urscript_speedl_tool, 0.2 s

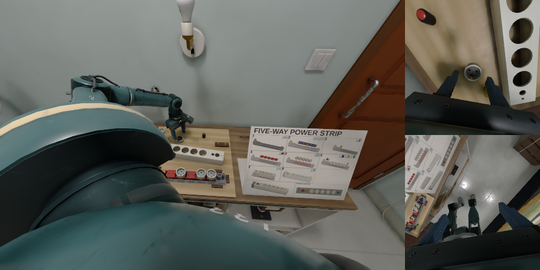R 381 164 4, 0 100 0, 68 0 -73, 110. L -132 537 549, 0 100 0, -63 0 -77, 59. Base. Head 47 45. Camera 601, 0 70 71, 100 0 0

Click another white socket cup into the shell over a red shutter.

speedl(in_tool([0.000, 0.000, 0.000, 0.00, 0.00, 0.00]), a=5) # right
rq_move(0) # right
speedl(in_tool([-0.001, 0.006, 0.094, 0.00, 0.00, 0.00]), a=5) # left
rq_move(118) # left
set_base([0.000, 0.000, 0.00])
set_head([0.00, 0.00])
